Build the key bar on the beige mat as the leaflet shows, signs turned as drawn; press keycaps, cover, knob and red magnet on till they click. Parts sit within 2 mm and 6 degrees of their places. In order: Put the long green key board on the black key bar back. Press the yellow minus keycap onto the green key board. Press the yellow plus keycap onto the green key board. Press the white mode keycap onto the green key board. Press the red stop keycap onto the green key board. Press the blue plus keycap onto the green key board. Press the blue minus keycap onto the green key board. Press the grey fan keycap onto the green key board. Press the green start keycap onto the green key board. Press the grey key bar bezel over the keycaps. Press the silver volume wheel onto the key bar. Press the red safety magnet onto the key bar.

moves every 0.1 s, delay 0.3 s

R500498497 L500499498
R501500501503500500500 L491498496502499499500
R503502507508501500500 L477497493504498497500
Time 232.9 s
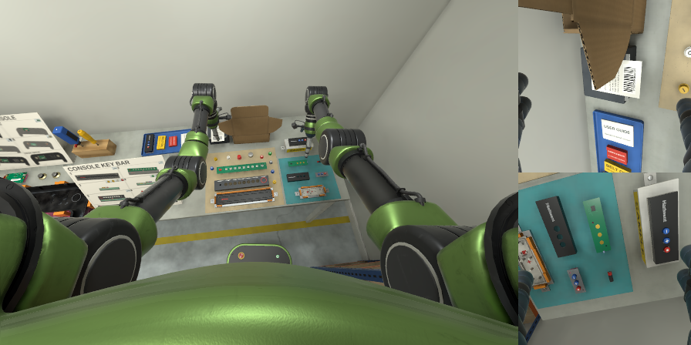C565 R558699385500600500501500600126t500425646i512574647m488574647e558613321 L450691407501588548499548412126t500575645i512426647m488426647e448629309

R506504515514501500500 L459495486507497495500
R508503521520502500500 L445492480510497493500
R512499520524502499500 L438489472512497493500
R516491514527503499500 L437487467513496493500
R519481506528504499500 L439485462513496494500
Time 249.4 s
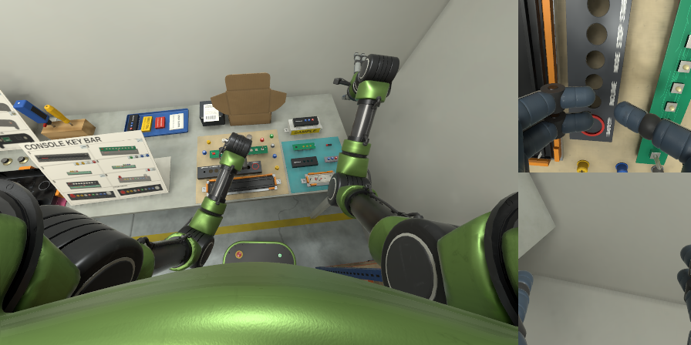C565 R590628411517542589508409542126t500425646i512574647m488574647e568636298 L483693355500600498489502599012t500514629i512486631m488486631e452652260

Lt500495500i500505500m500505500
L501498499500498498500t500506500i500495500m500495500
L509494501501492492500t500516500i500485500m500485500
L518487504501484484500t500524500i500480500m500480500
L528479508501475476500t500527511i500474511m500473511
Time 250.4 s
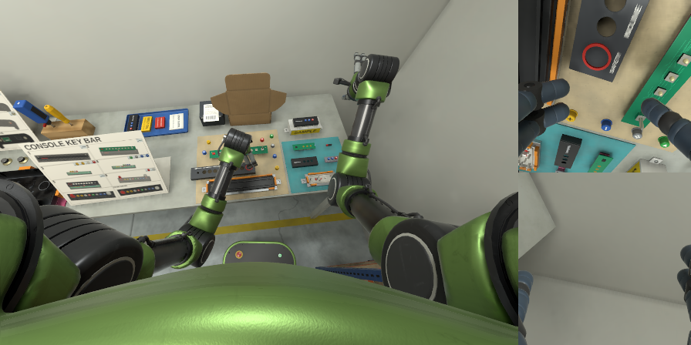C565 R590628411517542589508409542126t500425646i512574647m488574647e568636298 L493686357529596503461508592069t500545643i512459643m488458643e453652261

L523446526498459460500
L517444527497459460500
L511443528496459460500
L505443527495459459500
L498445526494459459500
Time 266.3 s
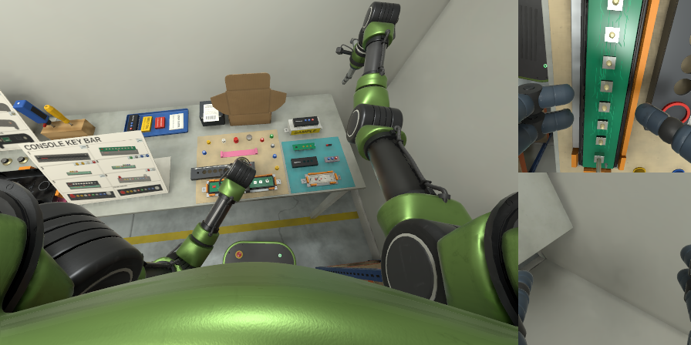C565 R594631438513571570513429569126t500425646i512574647m488574647e573598328 L486694331500600500489500599048t500533630i512468631m488468631e443653240

hold
Lt500511500m500490500
Lm500497500
hold
L499498500t500496500i500504500m500504500
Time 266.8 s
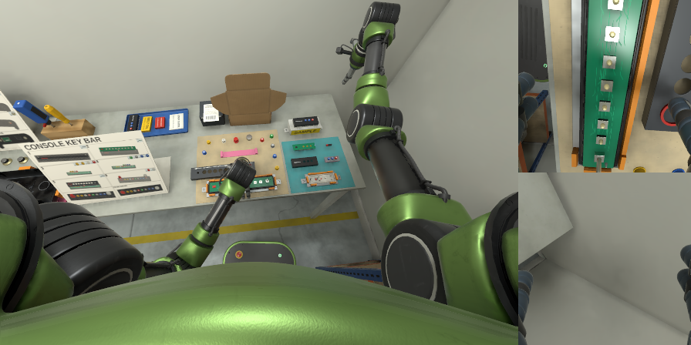C565 R594631438513571570513429569126t500425646i512574647m488574647e573598328 L486694331500600500489500599126t500571646i512427647m488428647e443653240

L495493504500498500500t500488500i500512500m500512500
L491488510500496500500i500512500m500511500
L484486518500492500500t500490499i500511499m500511499
L477487526500490499500t500490499i500511499m500511499
L471489533499487499500t500489500i500512500m500511500
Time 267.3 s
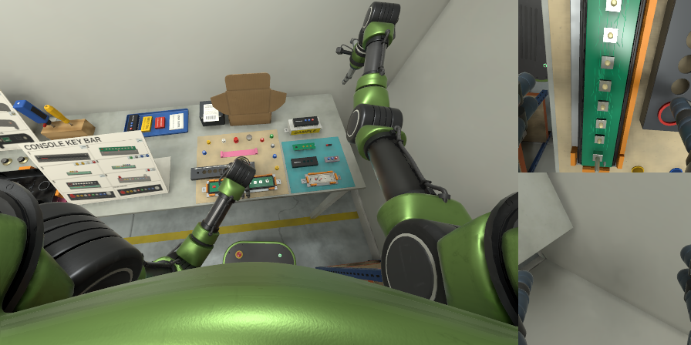C565 R594631438513571570513429569126t500425646i512574647m488574647e573598328 L485693332500600500487500599111t500565646i512437647m488436647e444653241

L467491539499486499500t500488500i500513500m500512500
L464493542499484500500t500488500i500513500m500513500
L463495543499484500500t500489500i500512500m500512500
L462496544500483500500t500488500i500512500m500512500
L462498544500484500500t500488500i500512500m500512500
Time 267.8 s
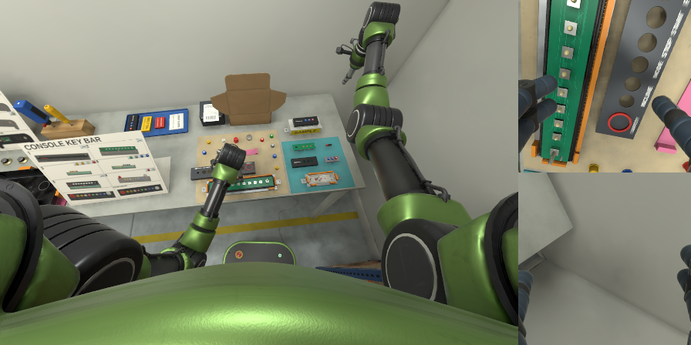C565 R594631438513571570513429569126t500425646i512574647m488574647e573598328 L473688346502600499470502595077t500548646i512455646m488454646e449653250

L462499544500484500500t500488500i500512500m500512500
L462500544499483500500t500488500i500512500m500512500
L462501544499483500500t500488500i500511500m500512500
L462503544499483500500t500497499i500502500m500502500
L463504543499484500500t500495498i500504499m500504499
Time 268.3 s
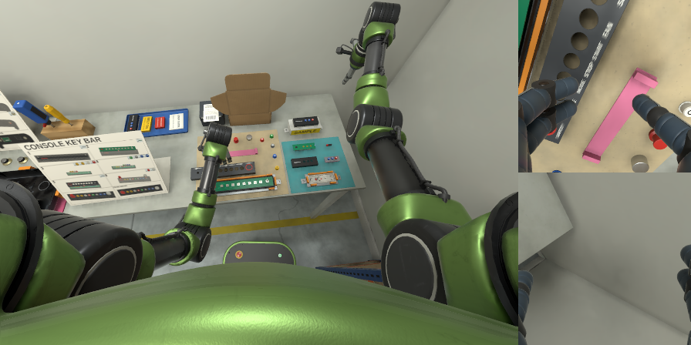C565 R594631438513571570513429569126t500425646i512574647m488574647e573598328 L458688364503600498449504586041t500530646i512472646m488471647e451651267

L464505541499485500500t500499500i500501500m500501500
L467506538500486500500t500495500i500503500m500504500
L470508533500487500500t500496500i500502500m500503500
L476511527500489501500t500498500m500502500
L482512520500492501500t500499500i500502500m500502500
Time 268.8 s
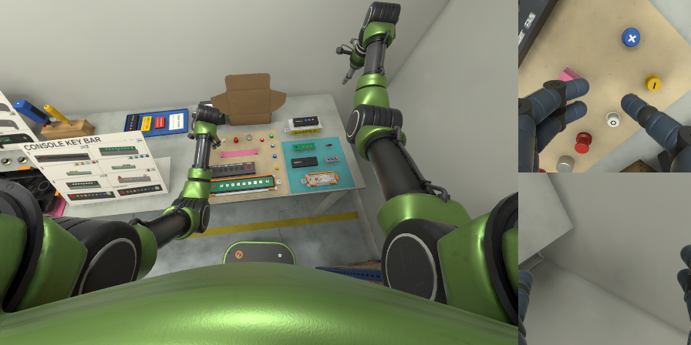C565 R594631438513571570513429569126t500425646i512574647m488574647e573598328 L445690380504600496432506573028t500523645i512478646m488477646e449646281

L489509512t500501500i500499500m500499500
Li500500501m500500501
L498501501501499500500
hold
Lt500500501m500501500
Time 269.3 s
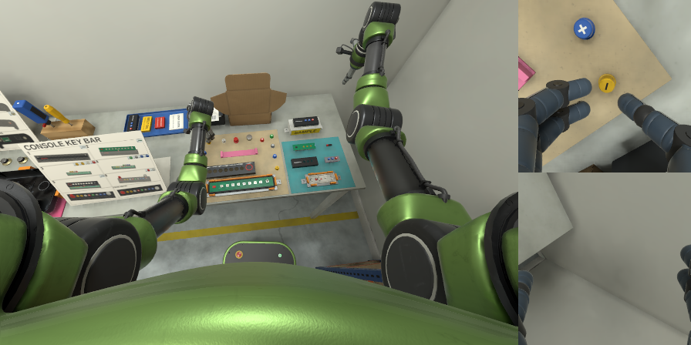C565 R594631437513571570513429569126t500425646i512574647m488574647e574598327 L436694389504600496424506564024t500521645i512480646m488479647e447640293

L500499499
hold
hold
L501499499
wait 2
L500499499
hold
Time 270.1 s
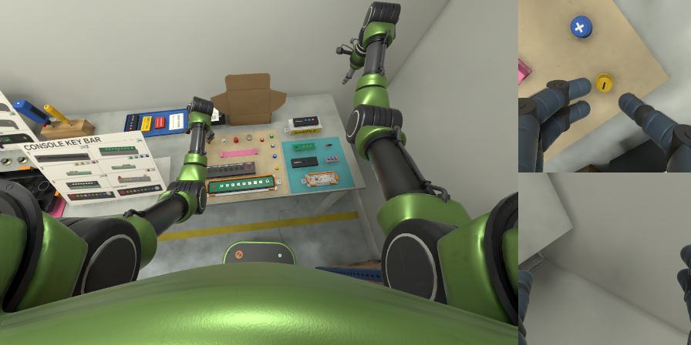C565 R594631437513571570513429569126t500425646i512574647m488574647e574598328 L436694390504600497423506564024t500521646i512480647m488480647e447640293

hold
L500509499500499500500
L499518499499497500500
L499523498
L499521499500498500500t500495500i500505500m500506500
L500515498t500494500i500506500
L500509499t500494499i500506499m500506499
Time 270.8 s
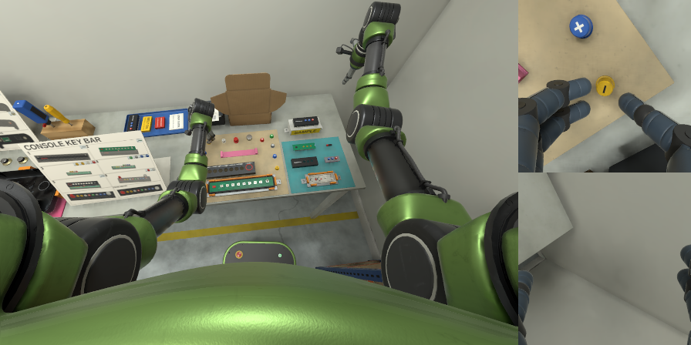C565 R594631438513571570513429569126t500425646i512574647m488574647e574598328 L436699390505600496422506562024t500521646i512480647m488480647e447640294

Lt500494499i500506499m500507499
Lt500494500i500506500m500506500
L500500499t500501500m500501500
Lt500496498i500503498m500503498
Lt500491495i500507496m500507496
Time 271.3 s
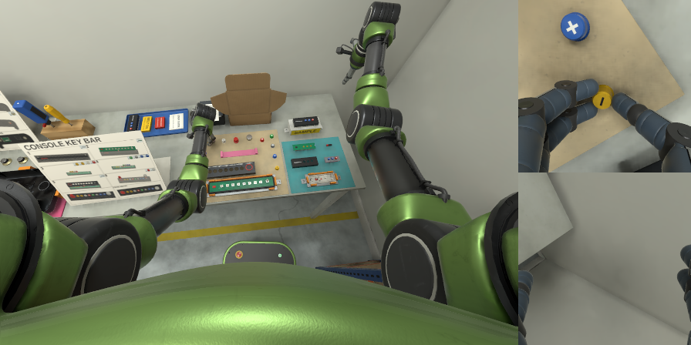C565 R594630437513571570513429569126t500425646i512574647m488574647e573598328 L436703390504600496421506562010t500514646i512487647m488488647e447640294

Lt500488495i500508496m500509496
hold
hold
L500487499t500489496i500508497
L500475496500501500500m500509497
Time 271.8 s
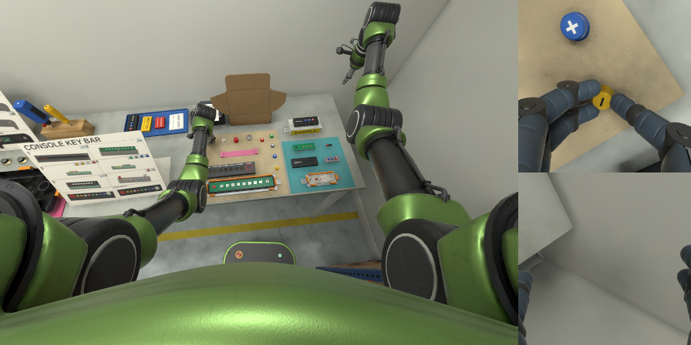C565 R594631438513571570513429569126t500425646i512574647m488574647e574598328 L437703390504600496421506562007t500513645i512488646m488489646e447640294

L506466482500505500500t500489495i500509496
L512465464500510500500
L520469446499516500500t500488495m500510496
L524475433499519499500i500510496
L527482425498521499500
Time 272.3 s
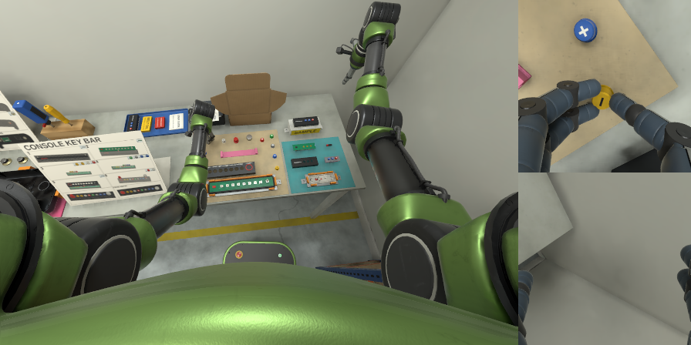C565 R594631437513571570513429569126t500425646i512574647m488574647e574598327 L438694385504600496424506565007t500512644i512488646m488488646e448643289

L528488421498522499500
L528492420498523499500
L528496421498523499500
L526499426498521499500
L524503433498519499500
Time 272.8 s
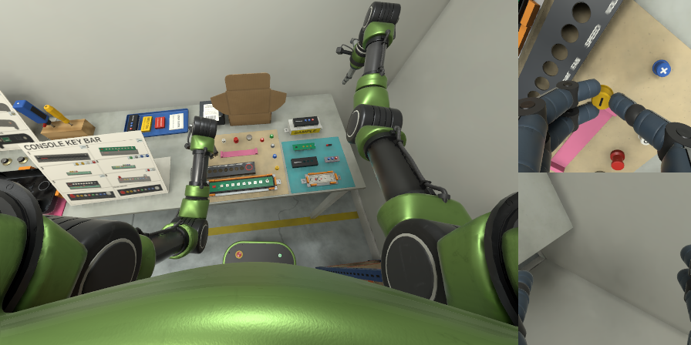C565 R594630438513571570513429569126t500425646i512574647m488574647e573598328 L448687360503600494443507582007t500512644i512488646m488488646e449651268

L519508446498515498500
L514512460499512499500
L508510476499507499500
hold
hold
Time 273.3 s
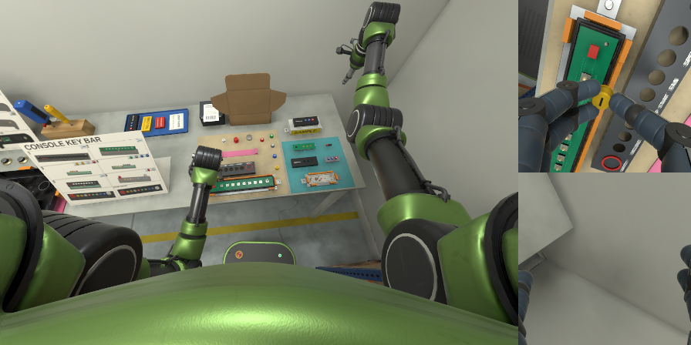C565 R594630438513571570513429569126t500425646i512574647m488574647e573598328 L458688333502600492467509594007t500512644i512488646m488488646e446653241

hold
hold
hold
hold
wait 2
L499500499
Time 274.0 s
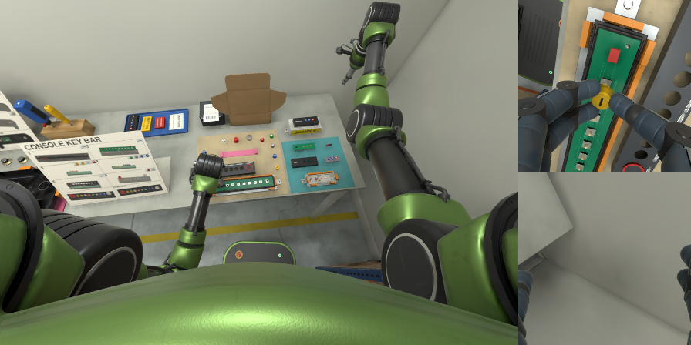C565 R594631438513571570513429569126t500425646i512574647m488574647e573598328 L459690329503600491471509595007t500512644i512488646m488488646e444653235

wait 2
L500508499
L500516499500499499500
L501518499500498499500
L500516499
L500512499501499500500
L500511499
L500510499
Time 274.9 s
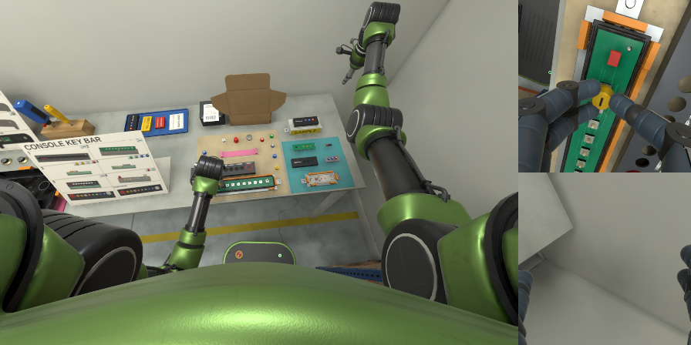C565 R594631438513571570513429569126t500425646i512574647m488574647e573598328 L459694329503600491470510595007t500512644i512488646m488488646e444653234

L500510499
L500510499t500490496m500511496
L499509499
hold
Lt500489496m500510497
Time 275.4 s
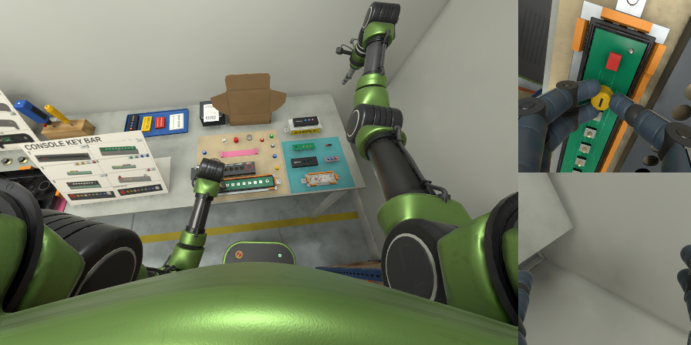C565 R594630438513570570513429569126t500425646i512574647m488574647e573598329 L459698329503600492469509595007t500512644i512488646m488489646e444653234

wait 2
L500504498t500495498i500505498m500505498
L500501498t500501500i500501500m500501500
L500500498t500502500i500499500m500499500
Lt500503500i500498500m500498500
L500500498t500503500i500496500m500496500
L500498498t500503500
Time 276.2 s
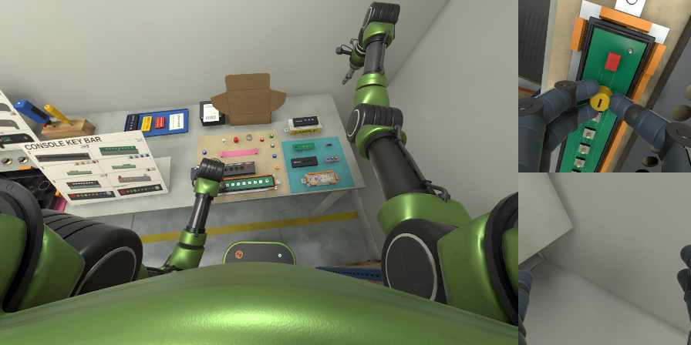C565 R594631438513571570513429569126t500425646i512574647m488574647e573598329 L459698330503600492469509595008t500512644i512487646m488488646e444653234

L500494498i500497500m500497500
L500489499t500503501m500496500
L504481500t500504501i500498500
L511474503500498500500m500497500
L527474510500496500500t500503501i500498501
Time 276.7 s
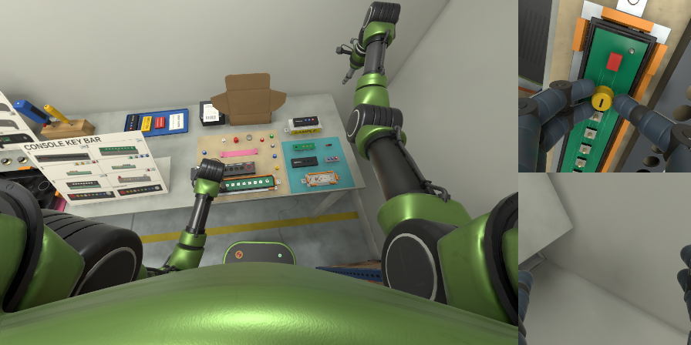C565 R594630438513571570513429569126t500425646i512574647m488574647e573598328 L460697329503600492469509595016t500516644i512483646m488484646e444653233

L544478517501493501500i500499501
R500499499 L558485522501491501500
L567490525501489501500
L571495526501489500500
L573499527501489500500
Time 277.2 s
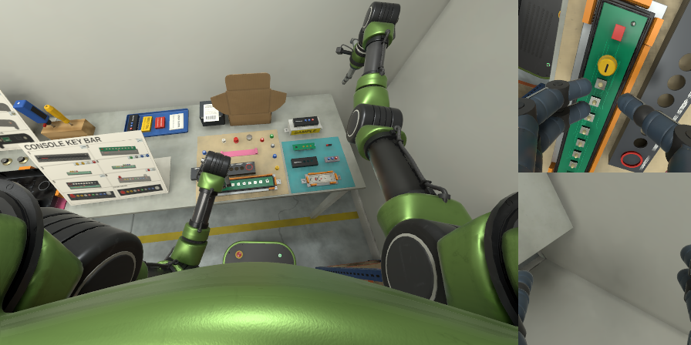C565 R595630438513571570513429569126t500425646i512574647m488574647e574598328 L467689332503600492466509594023t500521645i512480647m488480646e445653240

L572502527501489500500
L571504526501489500500
L568507525502489500500
L562510523502490500500
L551513519501492500500
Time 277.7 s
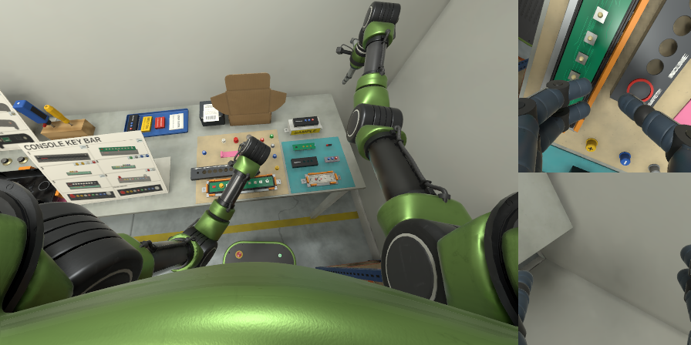C565 R595631438513571570513429569126t500425646i512574647m488574647e573598328 L498688344503600494451507587024t500521645i512480647m488480646e460651264

L539515514501494500500
L524512508
L511507503501498499500
hold
hold
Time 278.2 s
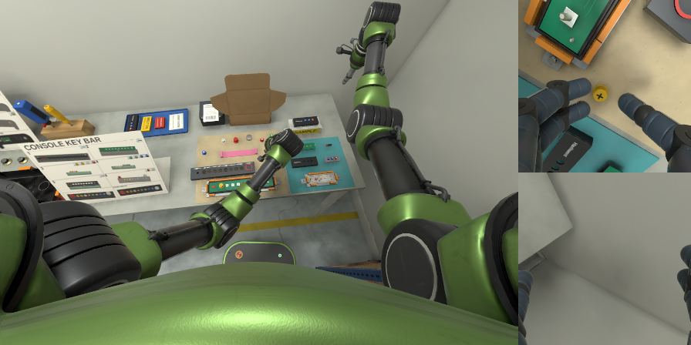C565 R594631438513571570513429569126t500425646i512574647m488574647e573598328 L520693352503600495440505580024t500521645i512480647m488480646e473644276

hold
hold
L500509500
L500519500
L500524500
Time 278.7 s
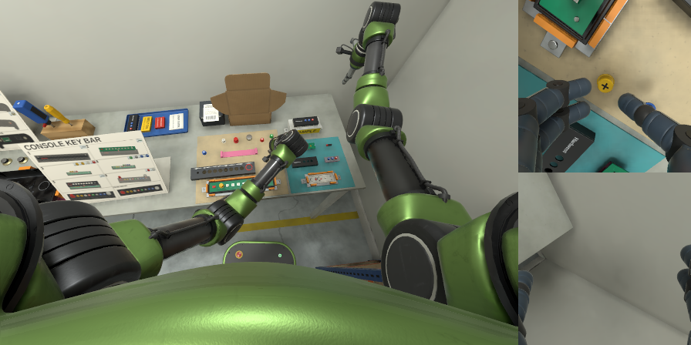C565 R594631438513571570513429569126t500425646i512574647m488574647e573598328 L522694353503600496439505579024t500521645i512480647m488480646e474644276

L499522500t500496500i500505500m500504500
L499516499500500500500
L499510499t500495500i500506500m500505500
L499505499t500495500i500506500m500505500
Lt500495500i500506500m500505500
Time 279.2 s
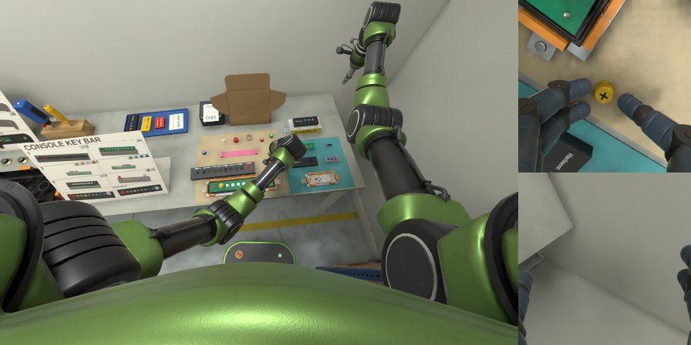C565 R594631438513571570513429569126t500425646i512574647m488574647e573598328 L522701353503600496439505579020t500519645i512482647m488482646e474644276

Lt500495500i500506500m500505500
Lt500499500i500502499m500501500
Lt500495497i500505497m500504498
Lt500489495i500509496m500508497
Lt500486493i500511495m500510495
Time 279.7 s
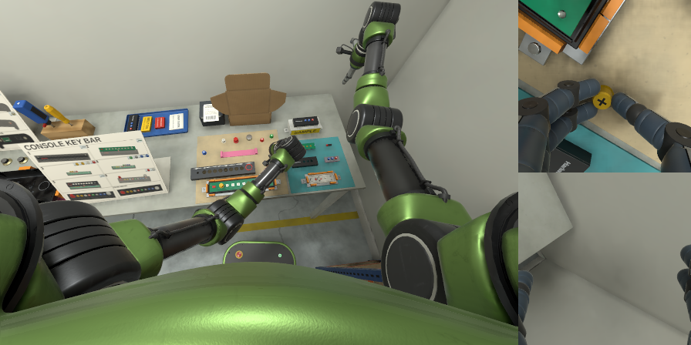C565 R594631438513571570513429569126t500425646i512574647m488574647e573598328 L522703354503600496439505579010t500514646i512488648m488487647e474644276

Lt500487495m500510496
L499493499t500488495i500511496
L499482499
L491472496
L477466490500501500500
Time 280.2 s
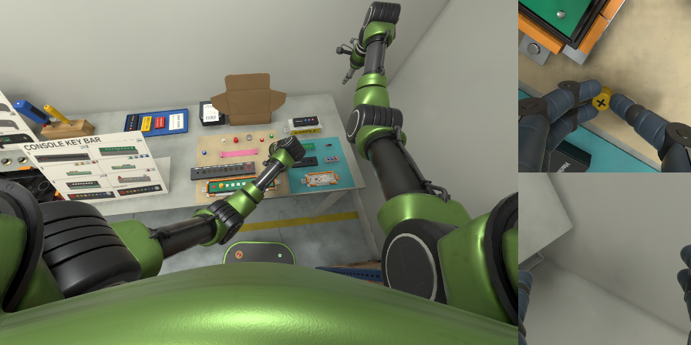C565 R594631438513571570513429569126t500425646i512574647m488574647e573598328 L522703353503600496439505579007t500512644i512489646m488488646e474644276

L459467482499502500500
L443472476499503499500
L432479471498504499500
L427485469
L425490468499504500500
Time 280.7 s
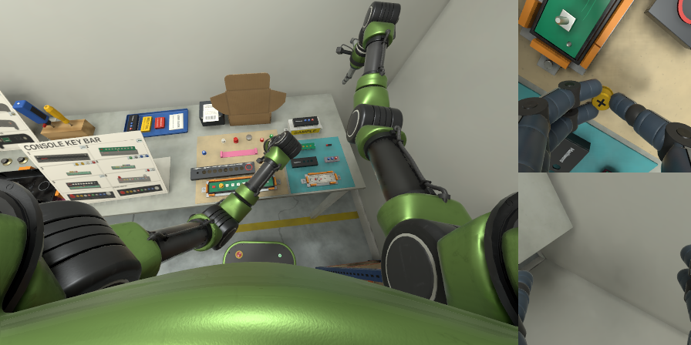C565 R594631438513571570513429569126t500425646i512574647m488574647e573598328 L514692350503600496440506580007t500512644i512489647m488488646e470646273

L425494468499504500500
L428498469499504500500
L434501472499503500500
L445505476499503500500
L458510481
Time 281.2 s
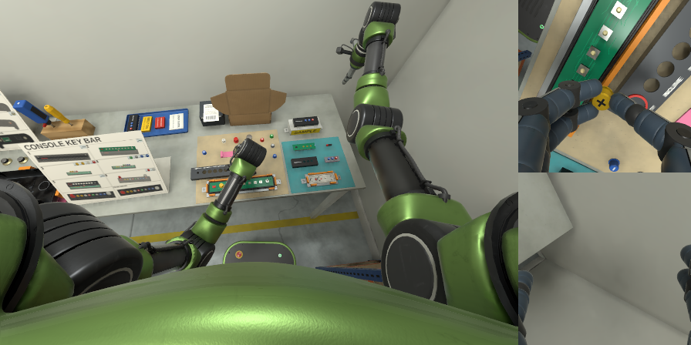C565 R595631438513571570513429569126t500425646i512574647m488574647e573598328 L482687337505600494445508583007t500512644i512489647m488488646e450653252

L472511487
hold
L493504496
hold
L499500499
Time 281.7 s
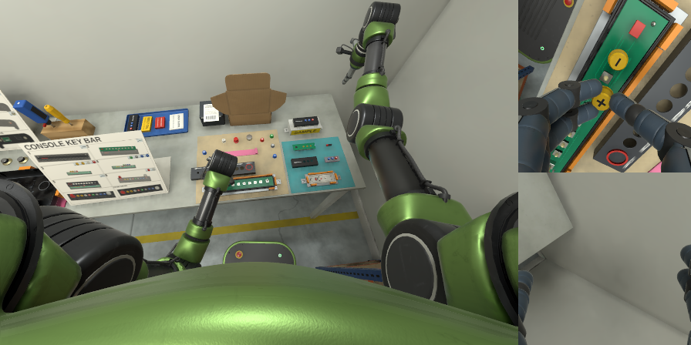C565 R595630438513571570513429569126t500425646i512574647m488574647e574598328 L466690330505600493448509585007t500512644i512489647m488488646e445653239

hold
L500501499
L500507499500498500500
L500513498500496500500
L499516498500496499500
L499514498500497499500
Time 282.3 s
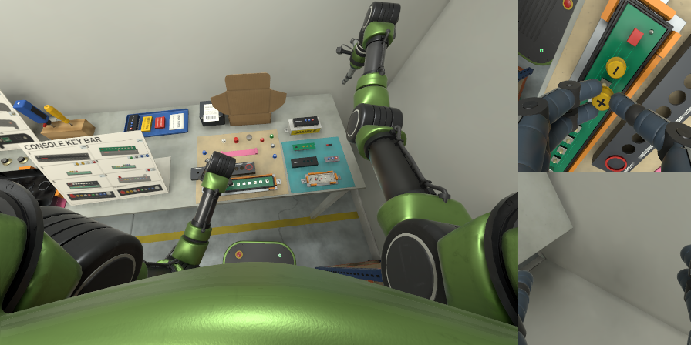C565 R595630438513571570513429569126t500425646i512574647m488574647e574598328 L465691330505600493447509585007t500512644i512489647m488488646e444653239

L499512499
L500510499
L500511499
L500510499
L500510499
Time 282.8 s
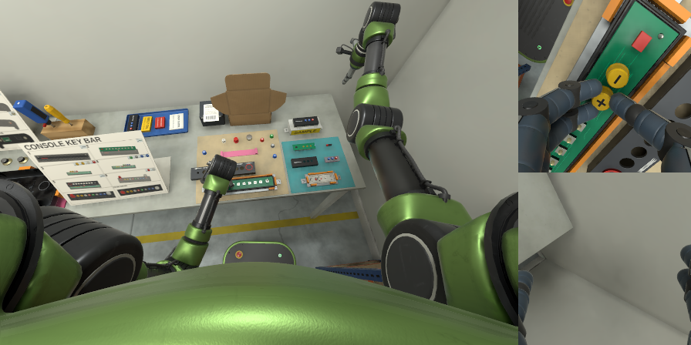C565 R595631438513571570513429569126t500425646i512574647m488574647e574598328 L465697329506600493444509582007t500512644i512489647m488488646e444653238

hold
hold
hold
L500504498t500495498i500505498m500505498
L500500498t500501500i500501500m500501500
L500500498t500502500i500499500m500499500
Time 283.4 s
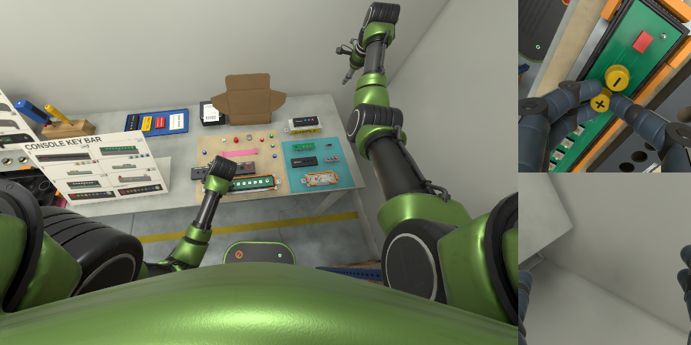C565 R595631438513571570513429569126t500425646i512574647m488574647e573598329 L465698330506600493444509582006t500511643i512489646m488488646e444653239

L500500498t500503500i500498500m500497500
L500499498t500503500i500496500m500496500
L500498498t500503500i500496500m500495500
L500494499i500496500
L500489500t500502500i500495500m500497500
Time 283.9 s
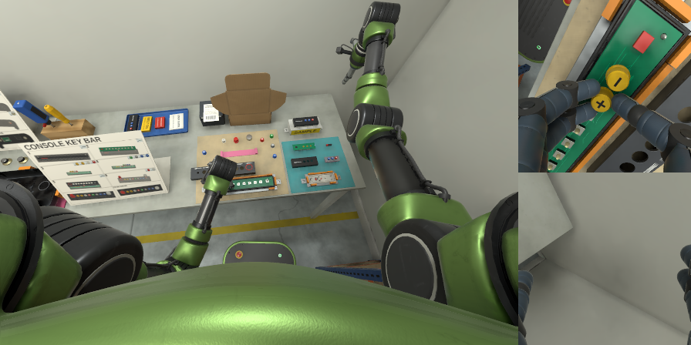C565 R595631438513571570513429569126t500425646i512574647m488574647e573598328 L465698329506600493444509582011t500515644i512487646m488486646e444653238

L499481503500499500500t500503501
L498475510500498500500
L495474526500494501500t500503501m500499500
L493478543500490501500t500502501m500499501
L490485558500487501500
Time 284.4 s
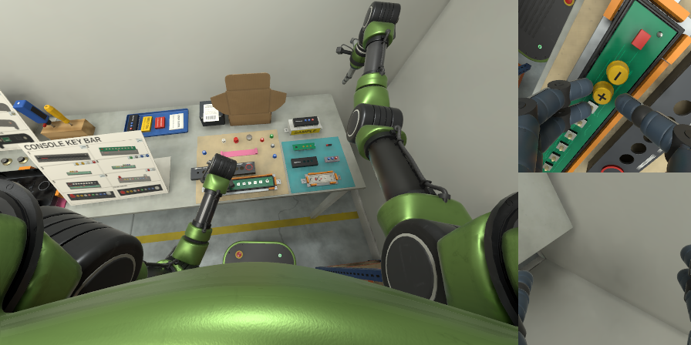C565 R595630438513571570513429569126t500425646i512574647m488574647e574598328 L465694330506600493444509582020t500519644i512481646m488481646e444653238

L489491567501485501500
L488495572501485502500
L488499572501484502500
L488502572501484502500
L488504571502484501500
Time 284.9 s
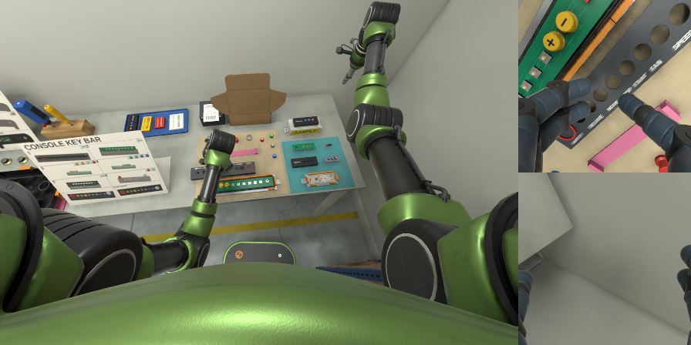C565 R595631438513571570513429569126t500425646i512574647m488574647e573598328 L462687350506600494432509573024t500521645i512480646m488480647e450653257

L488507568502485501500
L489510562502487501500
L491514550502489501500
L493516538502491501500
L496512522
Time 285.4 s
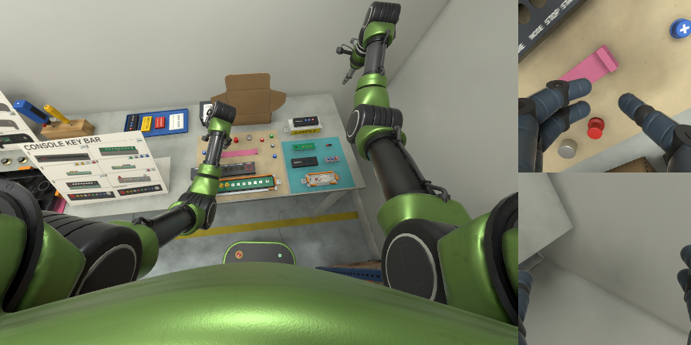C565 R595631438513571570513429569126t500425646i512574647m488574647e573598328 L457690382505600495416507554024t500521645i512480646m488480647e454642289

hold
hold
hold
L500500499
hold
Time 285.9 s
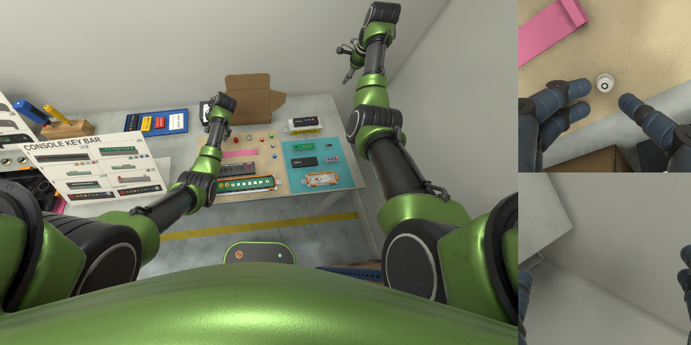C565 R595631437513571570513429569126t500425646i512574647m488574647e573598327 L455694392504600497412505548024t500521645i512480646m488480647e455636299

L500505500
L500515500
L500522500
L500524499
L500519499t500495500i500504500m500505500
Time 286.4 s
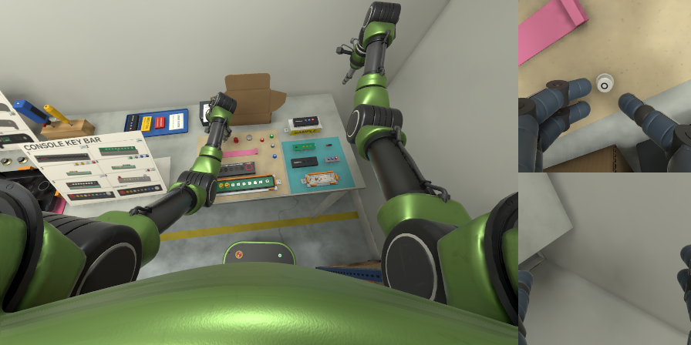C565 R595631438513571570513429569126t500425646i512574647m488574647e573598328 L455696392504600497412505548024t500521645i512480646m488480647e455636299

L500513499
Lt500495500i500504500m500505500
Lt500495500i500504500m500505500
Lt500495500i500504500m500505500
Lt500495500i500505500m500506500
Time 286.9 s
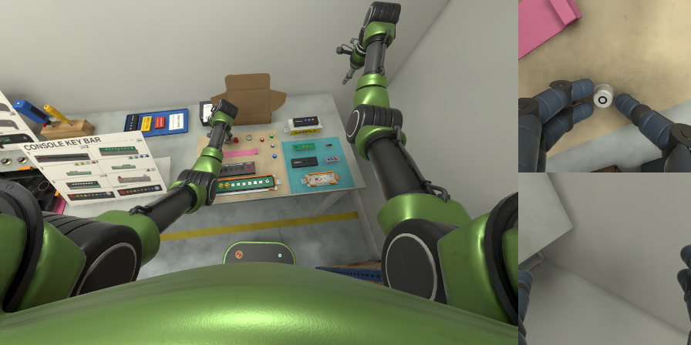C565 R595630438513571570513429569126t500425646i512574647m488574647e573598328 L455703392504600497412505548016t500517645i512483646m488484647e455636300

Lt500501500i500499500m500506500
Lt500496499i500503499m500503499
Lt500491496i500507497m500505497
Lt500486494i500511496m500508496
L499499498t500486494i500511496m500509496
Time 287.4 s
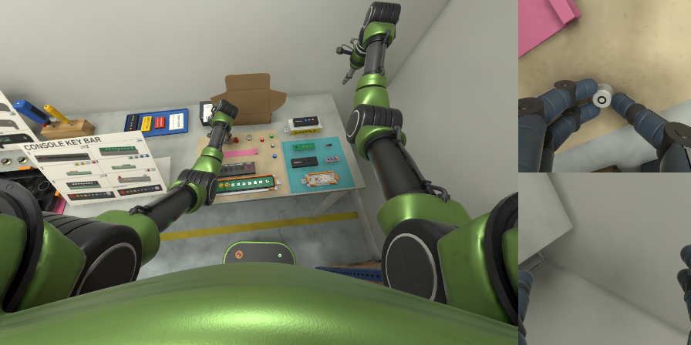C565 R595631438513571570513429569126t500425646i512574647m488574647e573598328 L455703392504600498412505548010t500514646i512485647m488490648e455636300

L499489498i500511496m500509496
L500477496m500510496
L504467483500505499500i500512496
L509464465500511499500
L513469445499518499500
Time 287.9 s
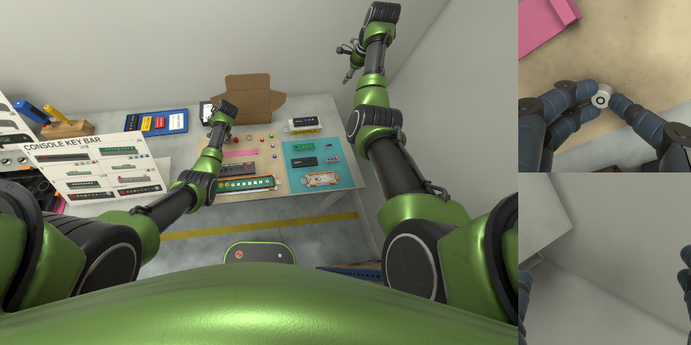C565 R595631438513571570513429569126t500425646i512574647m488574647e573598328 L455701392504600497412505548007t500512645i512486646m488490647e455636299

L517475431499522500500
L519482423499524500500
L520488419498525499500
L520492419498526499500
L520496419498526499500
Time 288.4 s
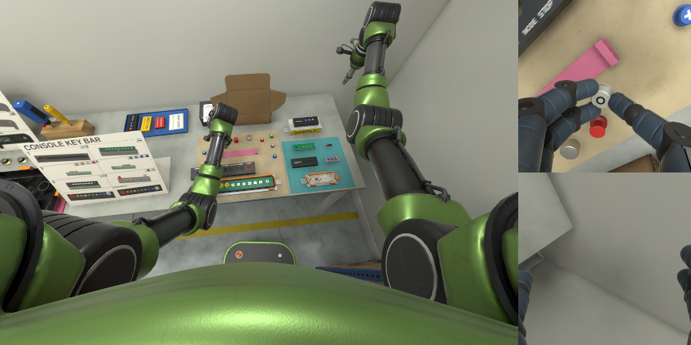C565 R595630437513571570513429569126t500425646i512574647m488574647e573598328 L460690375504600496423506564006t500512645i512486647m488490647e454645284

L518499424498524499500
L516503432498522499500
L513508446498518499500
L509512459499513499500
L505510475499508499500
